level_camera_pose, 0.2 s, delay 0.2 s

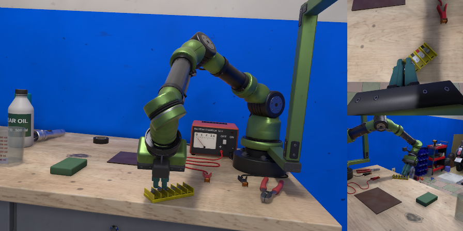R -15 218 609, -1 79 61, 100 0 2, 7. Camera 1157, 1 11 99, 100 -7 0
R496555402499579561600500502007

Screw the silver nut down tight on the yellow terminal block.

R497555402531579553586500449005
